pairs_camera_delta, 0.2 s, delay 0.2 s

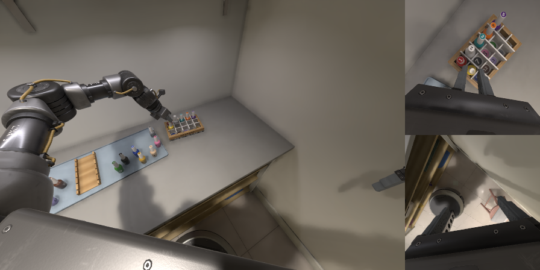R 565 156 380, 0 67 74, 98 13 -12, 110. L -193 -90 763, 26 34 90, 80 44 -40, 24. Base. Head 10 48. Camera 614, 0 -67 -74

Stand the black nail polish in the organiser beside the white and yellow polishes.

R: position x=+0 y=+0 z=-1 | L: position x=-52 y=+24 z=-60 rotation rx=-0.1 ry=+1.0 rz=+1.2 grip=+7 | base forward=+0 left=+0 turn_left=+0.0 | head pan=-0.1 tilt=+0.0
